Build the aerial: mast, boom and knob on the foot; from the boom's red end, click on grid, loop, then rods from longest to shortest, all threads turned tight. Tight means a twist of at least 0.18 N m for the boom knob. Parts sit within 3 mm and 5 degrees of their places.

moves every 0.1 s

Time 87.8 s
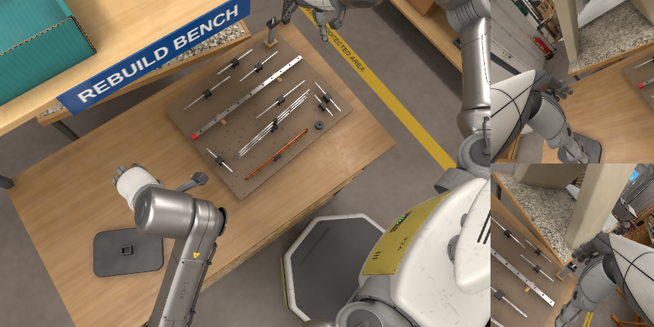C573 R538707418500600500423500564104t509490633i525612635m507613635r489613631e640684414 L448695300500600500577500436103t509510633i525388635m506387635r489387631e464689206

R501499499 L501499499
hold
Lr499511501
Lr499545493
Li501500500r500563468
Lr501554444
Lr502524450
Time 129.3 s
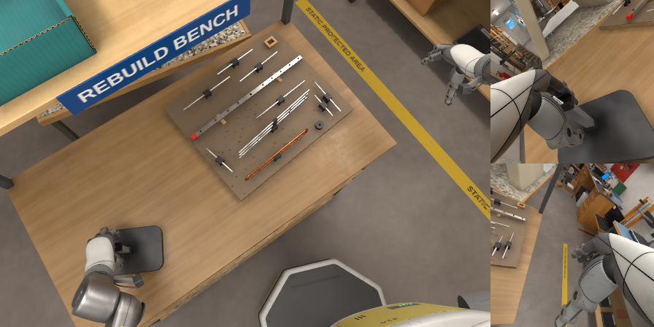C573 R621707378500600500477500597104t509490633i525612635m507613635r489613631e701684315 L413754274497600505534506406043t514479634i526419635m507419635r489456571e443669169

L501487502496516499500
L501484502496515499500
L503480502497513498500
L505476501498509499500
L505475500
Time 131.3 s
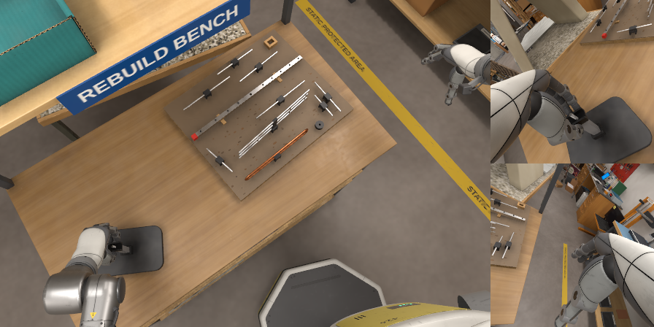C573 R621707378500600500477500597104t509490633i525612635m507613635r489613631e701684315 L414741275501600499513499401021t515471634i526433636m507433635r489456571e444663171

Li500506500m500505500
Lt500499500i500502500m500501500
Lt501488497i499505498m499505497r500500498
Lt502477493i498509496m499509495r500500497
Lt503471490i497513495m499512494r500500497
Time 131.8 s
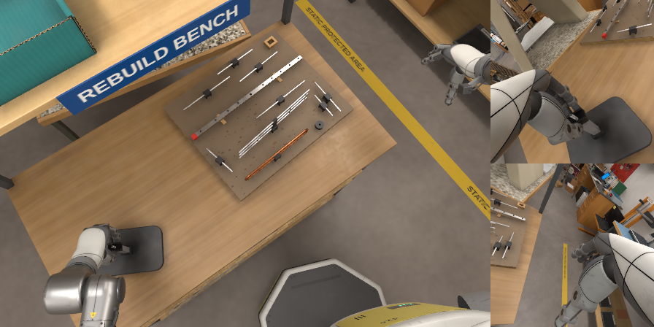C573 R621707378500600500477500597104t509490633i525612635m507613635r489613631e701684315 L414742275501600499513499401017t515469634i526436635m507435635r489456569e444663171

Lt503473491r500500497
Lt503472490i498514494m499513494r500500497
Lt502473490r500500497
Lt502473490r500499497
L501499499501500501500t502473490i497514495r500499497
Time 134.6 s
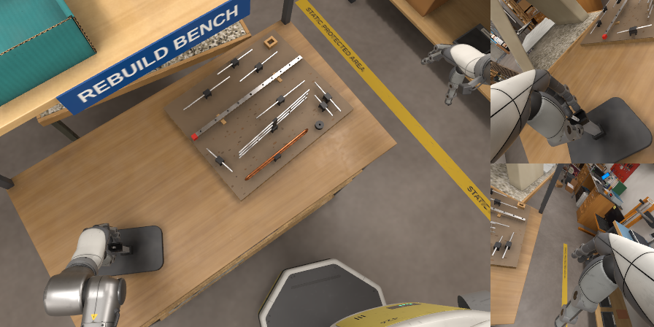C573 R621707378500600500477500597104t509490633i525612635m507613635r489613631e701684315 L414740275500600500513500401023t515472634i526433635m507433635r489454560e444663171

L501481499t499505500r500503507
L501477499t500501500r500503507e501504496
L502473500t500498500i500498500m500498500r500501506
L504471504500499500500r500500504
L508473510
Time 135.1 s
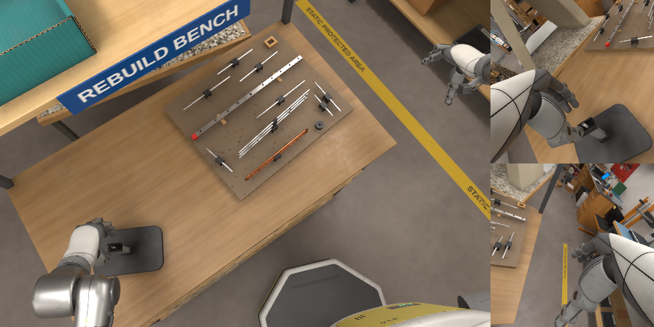C573 R621707378500600500477500597104t509490633i525612635m507613635r489613631e701684315 L415730275500600500513500401034t514475634i526425635m507425635r489457569e445663168

L516482522500497500500r500500502
L523493532500496500500
L528504540500494500500
L531510543500494500500
L533512544501494500500
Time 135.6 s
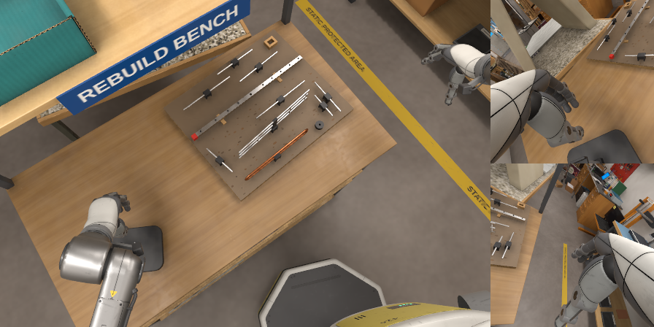C573 R621707378500600500477500597104t509490633i525612635m507613635r489613631e701684315 L425725290500600500521500402034t514475634i526425635m507424635r489457571e440662180

L533512544501494500500
L533512544501494500500
L533512544500493501500
L533511545501493501500
L532511545501494500500e493508558
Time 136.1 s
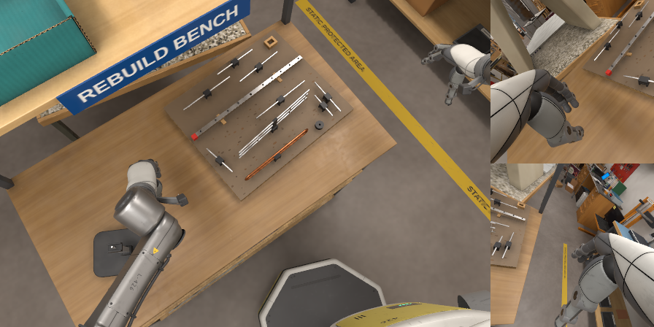C573 R621707378500600500477500597104t509490633i525612635m507613635r489613631e701684315 L443733316500600500533500406034t514475634i526425635m507424635r489457571e432665206

L532512544501494500500e497508560
L532511544501494500500
L532512544501494500500
L532512544500494501500
L532512544500494501500
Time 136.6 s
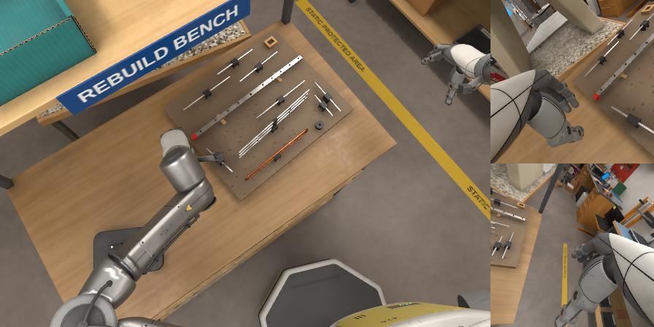C573 R621707378500600500477500597104t509490633i525612635m507613635r489613631e701684315 L459739340500600499543499410034t514475634i526425635m507424635r489457572e433670236

L533511544501494500500e517512560
L533511544501494500500e521510558
L532511544501493501500
L531512544501493501500
L532512544501494500500
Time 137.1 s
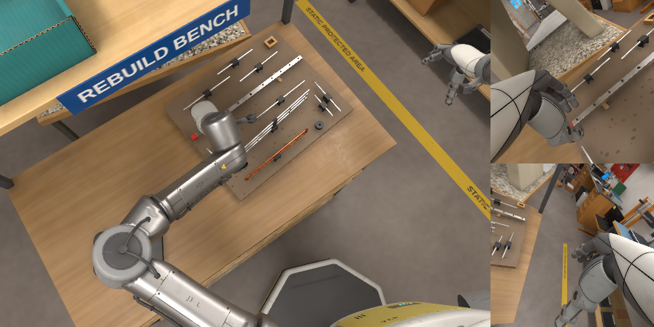C573 R622707378500600500477500597104t509490633i525612635m507613635r489613631e701684315 L474745361500600500553500415034t514475634i526425635m507424635r489457572e444676266

L531511544501494500500
L531511543501494501500
L531511543501494501500e543514546
L528510539501494500500e542511539
L521507530501496500500e534511529
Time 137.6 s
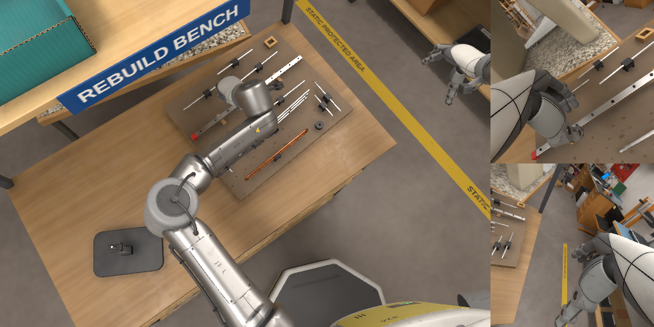C573 R622707378500600500477500597104t509490633i525612635m507613635r489613631e701684315 L492752387500600499563499422034t514475634i526425635m507424635r489457572e464683289

L513504519501497500500
L504501508
hold
hold
hold
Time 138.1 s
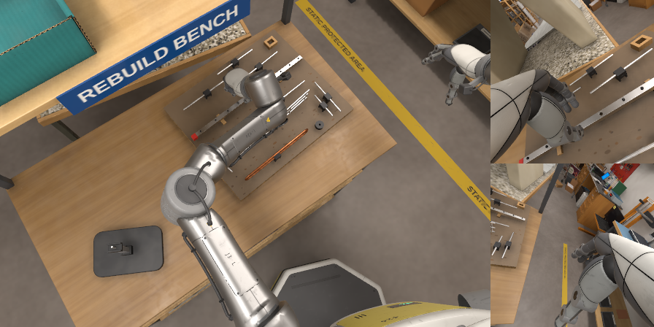C573 R622707378500600500477500597104t509490633i525612635m507613635r489613631e701684315 L495753392500600500565500424034t514475634i526425635m507424635r489457572e469685294

hold
hold
L499500499
L498500499
hold
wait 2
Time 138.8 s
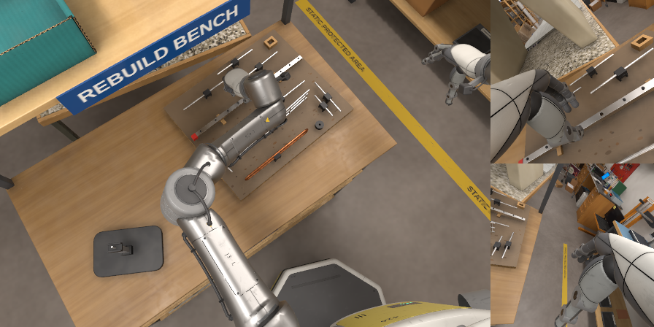C573 R622707378500600500477500597104t509490633i525612635m507613635r489613631e701684315 L495754392500600500565500424034t514475634i526425635m507424635r489457572e469685294

L499507498
L499516498500500501500
L499522499
L500520499
L499517498
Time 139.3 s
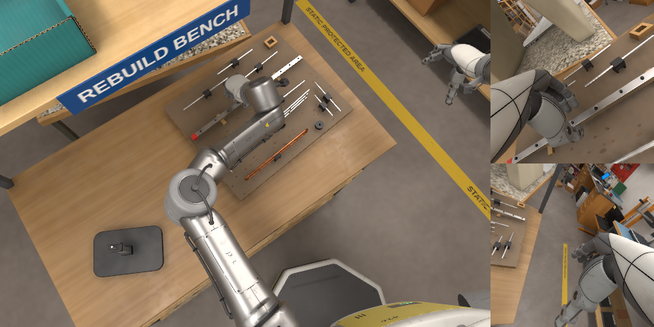C573 R622707378500600500477500597104t509490633i525612635m507613635r489613631e701684315 L495763392499600500565500424034t514475634i526425635m507424635r489457572e470690294

L499512498
L499506499
L500502499
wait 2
Lt500499500i500502500m500501500
Lt501496500i500505500m500505500
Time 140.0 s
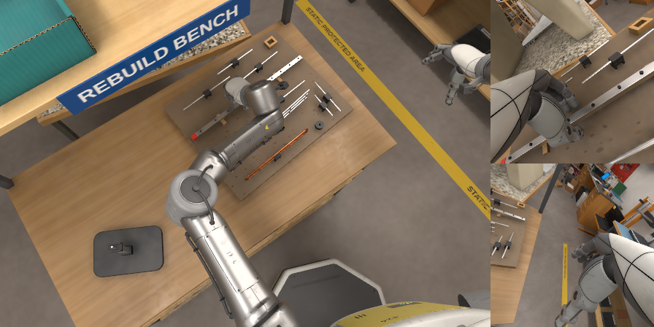C573 R622707378500600500477500597104t509490633i525612635m507613635r489613631e701684315 L495765392499600500565500424033t514474634i526425635m507424635r489457572e470693295

hold
Lt501496500i500505500m500505500
Lt500497500i500505500m500505500
Lt500497500i500505500m500505500
Lt500497500i500505500m500505500
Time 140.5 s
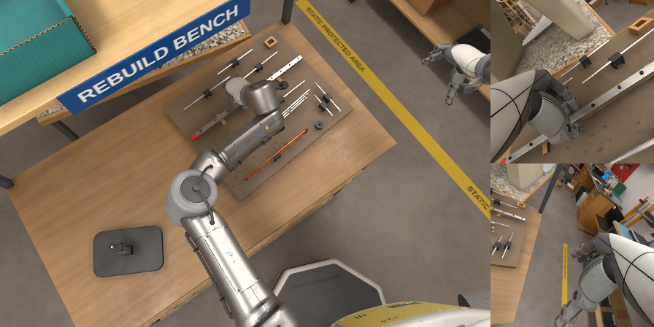C573 R622707378500600500477500597104t509490633i525612635m507613635r489613631e701684315 L495765392499600500565500424021t515469634i526432635m507432635r489457572e470693295

Lt500497500i500505500m500505500
Lt501497500i500505500m500505500
Lt501496500i500505500m500505500
Li500506500m500505500
Li499503499m500502499
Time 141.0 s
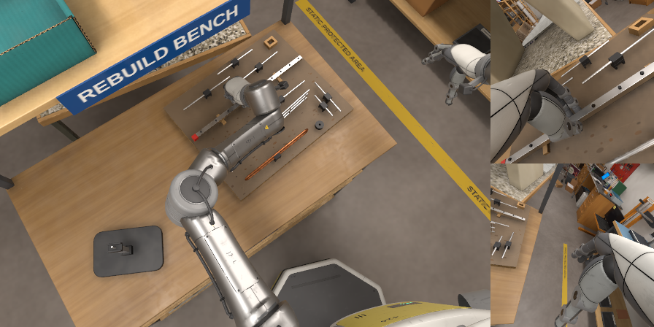C573 R622707378500600500477500597104t509490633i525612635m507613635r489613631e701684315 L495765392499600500565501424011t516466634i526439636m507439636r489457572e470693295

Lt501489496i498505497m500504497r500499497
Lt502481493i498508496m499507495r500500497
Lt502480493m499508496r500500497
L499494499t502481494i498510496m499509496r500500497
L499489499t501482494r500500497
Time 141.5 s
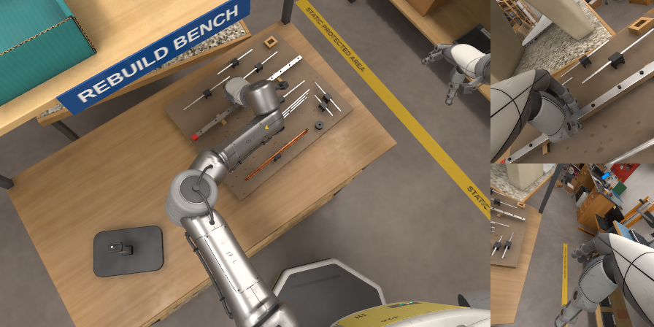C573 R622707378500600500477500597104t509490633i525612635m507613635r489613631e701684315 L495765392499600500565500424009t516464633i526439635m506439635r489457568e470692294

L500485499t501482494r500500497e501490501
L500483498t501482494r500499497
L500482498t501481494r500499497
L499485499t501481494r500499497
L499491499t501481494r500499497
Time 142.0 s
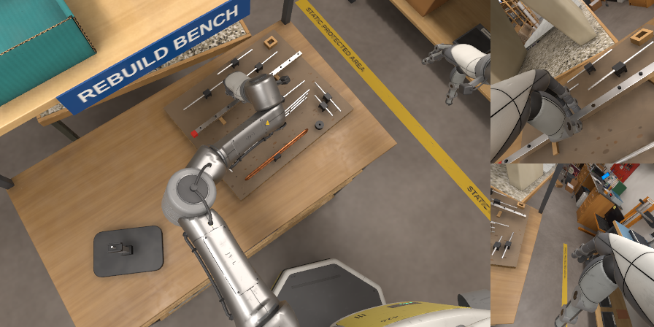C573 R622707378500600500477500597104t509490633i525612635m507613635r489613631e701684315 L495757392499600500565501424009t516464634i525439635m506440635r489456563e469687294

Lt501481494
Lt501481494r500499499
Lt501481494r500498499
L499499497t501481493
L493496489500502499500t501481493
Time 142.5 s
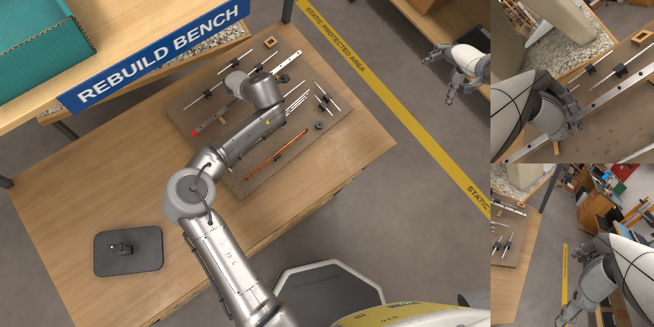C573 R622707378500600500477500597104t509490633i525612635m507613635r489613631e701684315 L495757392499600500565500424009t516464634i525439635m506440635r489453560e469687294

L485493479500503499500t501481493
L475490467500505499500t500482494
L468487459500506499500t500482494e461487463
L465486455500506499500t500482494e461484458
L465486454500506499500t500482494
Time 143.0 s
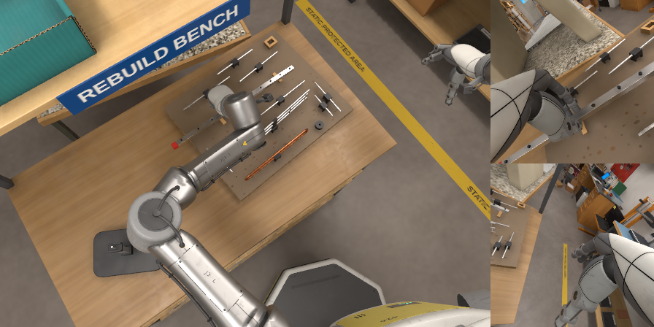C573 R622707378500600500476500597104t509490633i525612635m507613635r489613631e701684315 L482752376500600501558501419009t516464634i525439635m506440635r489453560e452681278

L465486453499506499500t500482494
L465486453499507499500t500482494
L464486453499507499500t500482494m500508497
L465486454499507499500t500482494e478485447
L465486454499506499500t500482494e482484446
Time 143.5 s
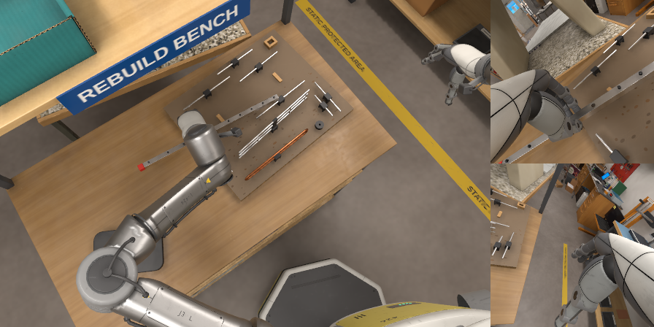C573 R621707378500600500476500597104t509490633i525612635m507613635r489613631e701684315 L464745352501600501548500412009t516464634i525439635m506439635r489453560e436674250

L466486454500506499500t500482494m500508496e486486446
L465486453500506499500t499482494
L465486453499507499500t499482494
L465486453499507499500t499482494
L466486454499506499500t499482494
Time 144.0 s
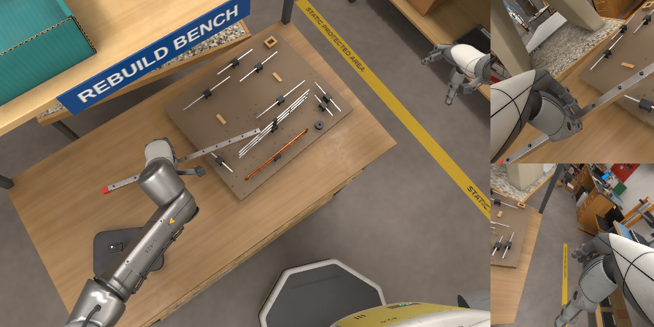C573 R621707378500600500476500597104t509490633i525612635m507613635r489613631e701684315 L447738328502600501537500407009t516464634i525439635m507439635r489453560e431668219

L466485454500506500500t499482494
L466485454500507500500t499482494
L466486455499507499500t499482494
L466486455499506499500t499481494i499509497
L466485455499506499500t499481494
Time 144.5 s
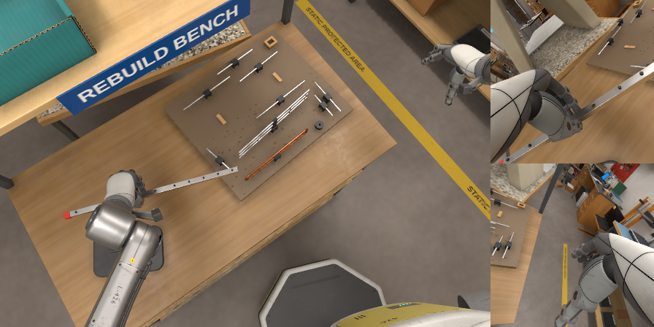C573 R621707378500600500477500597104t509490633i525612635m507613635r489613631e701684315 L429732305503600500526499403009t516464634i525439635m507439635r489453560e435663193

L466485454500506499500t499481494
L466485454500506500500t499482493e512501467
L467486455499506500500t499482493
L468489457499506499500t499482493
L470495460499506499500t499482494
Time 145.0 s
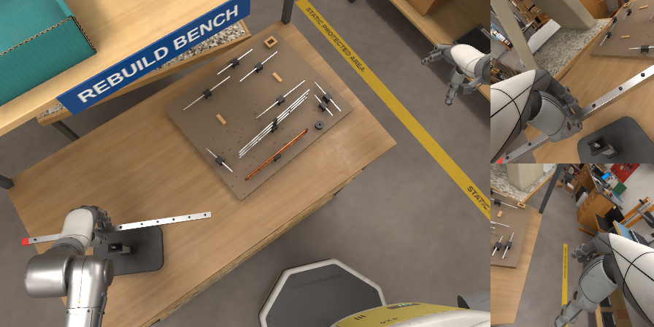C573 R621707378500600500477500597104t509490633i525612635m507613635r489613631e701684315 L411725282503600500515500401009t516464633i526439635m507439635r489453560e442663174

L478508470499505500500t499482494
L487518482499503500500t499482494
L495519492t499482494
L499514497t499482494
L501507499t499482494
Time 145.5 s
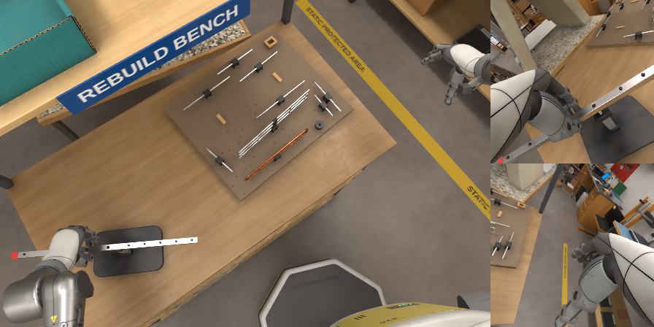C573 R621707378500600500477500597104t509490633i525612635m507613635r489613631e701684315 L404732273504600499510499401009t516464634i526439635m507439635r489453560e443663172

Lt499482494
Lt499482494
Lt499482494
Lt499482494
Lt499482494
L502498500t499482494
L503498500t499482494
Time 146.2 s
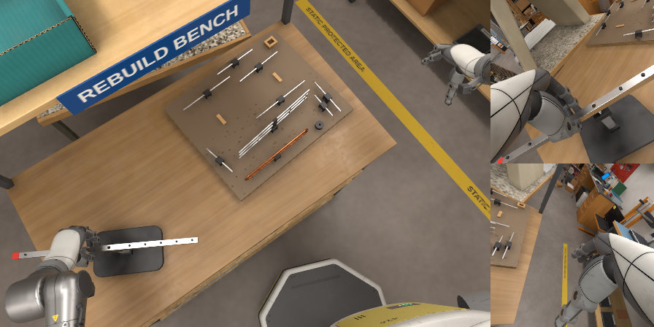C573 R621707378500600500477500597104t509490633i525612635m507613635r489613631e701684315 L404733273504600499510499401009t516464634i526439635m507439635r489453560e443663172

Lt499482494
Lt499482494
Lt499482494
Lt499482494
L501499499501499500500t499482494
L500500499502497501500t499482494
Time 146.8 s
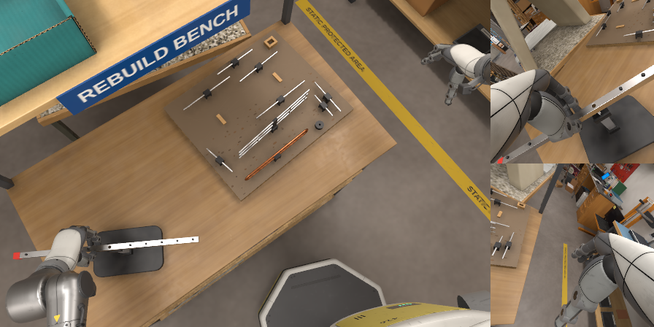C573 R621707378500600500477500597104t509490633i525612635m507613635r489613631e701684315 L405733273504600500511500401009t516464634i526439635m507439635r489453560e443663172

L500500499502496501500t499482494
Lt499482494
Lt499482494
Lt499482494
Lt499482494
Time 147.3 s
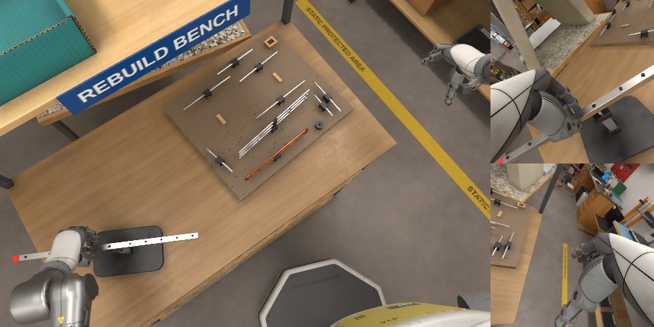C573 R621707378500600500477500597104t509490633i525612635m507613635r489613631e701684315 L404733273503600501514501401009t516464634i526439635m507439635r489453560e444663171

L501499500t499482494
L501500500t500482494
L501501499500500501500t500482494
L501502499t500482494
L501502499t500482494
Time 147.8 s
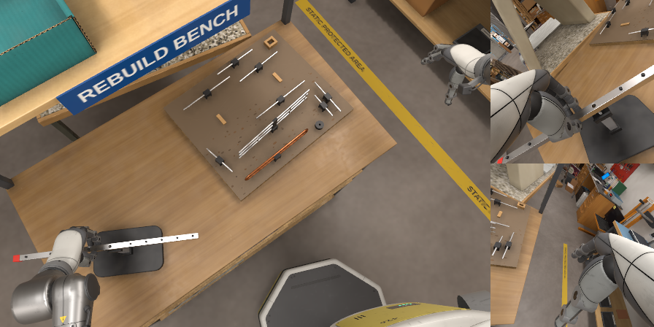C573 R621707378500600500477500597104t509490633i525612635m507613635r489613631e701684315 L404734273502600501514501401009t516464634i526439635m507439635r489453560e444663171

L501502499t500482494
L501502499t500482494
Lt500482494
Lt500482494
Lt500482494
Lt500482494
L501499499501501500500t500482494
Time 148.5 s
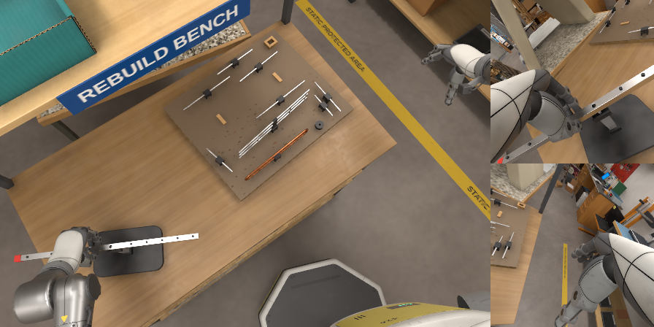C573 R621707378500600500477500597104t509490633i525612635m507613635r489613631e701684315 L404736273502600501514501401009t516464634i526439635m507439635r489453560e444663172

L501501499t500482494
L501504499t500482494
L501506500t500482494
L501505500t500482494
L501505499t500482494
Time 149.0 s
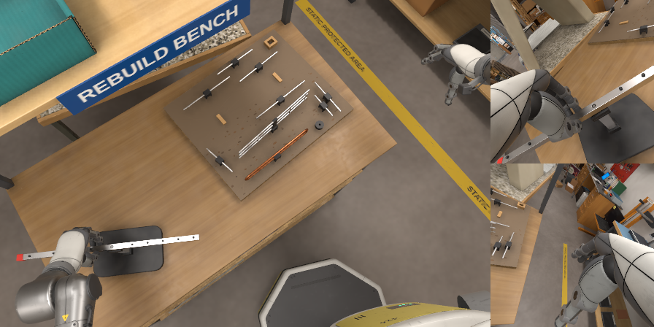C573 R621707378500600500477500597104t509490633i525612635m507613635r489613631e701684315 L404738273502600502513502401009t516464634i526439635m507439635r489453560e443663172

L501504499t500482494
L501503499t500482494
Lt500482494
Lt500482494
Lt500482494
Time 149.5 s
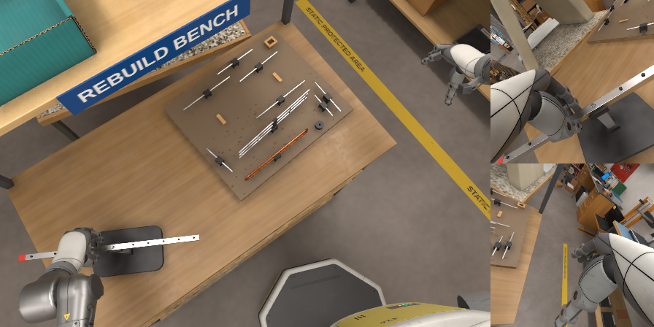C573 R621707378500600500477500597104t509490633i525612635m507613635r489613631e701684315 L404740273502600502513502401009t516464634i526439635m507439635r489453560e443663173

Lt500482494
Lt500482494
L501499499t500491497i499505498m499504498
Lt500500501i500501500m500501500
Lt500501500i500499500m500499500
hold
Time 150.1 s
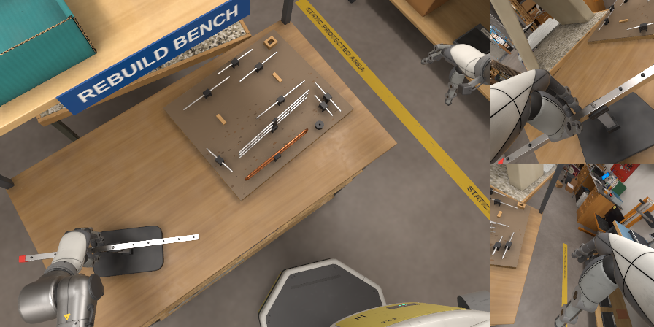C573 R621707378500600500477500597104t509490633i525612635m507613635r489613631e701684315 L404740273502600502513502401012t516467634i526438636m507438636r489453560e443663173

Lt500500499i500499500m500499500
Li500499500m500499500
Lt499504500i500495500m500495500
Lt499508500i500490500m500490500r500502505
Li499491500r500503507
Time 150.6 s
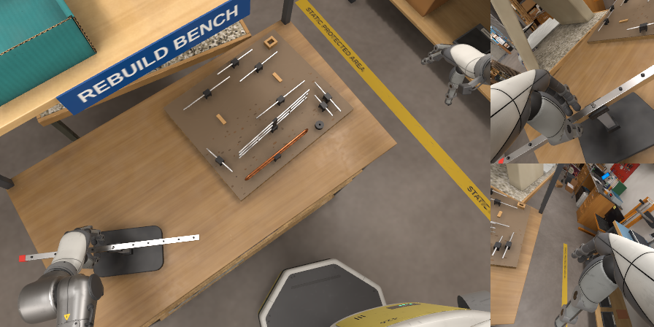C573 R621707378500600500477500597104t509490633i525612635m507613635r489613631e701684315 L404740273502600502513502401025t515472634i526431636m507430635r489454563e443663173

Lt500503500r500503507
Lt500499501r500501506
Lt500497501
L501495499t500498500r500500503
L501487499e500504497
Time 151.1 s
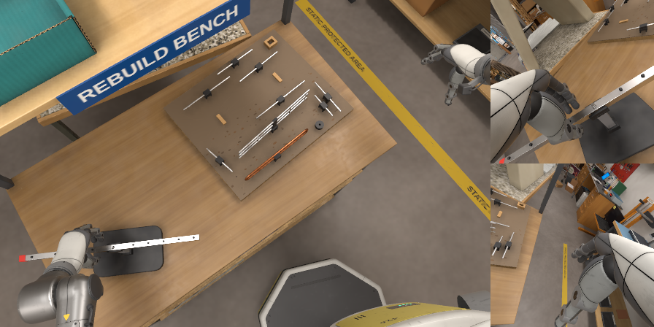C573 R621707378500600500477500597104t509490633i525612635m507613635r489613631e701684315 L404739273502600502513502401028t515471634i525427636m507427636r489456571e443663173

L503479502
L507472506
L515476516
L525485528
L533495537
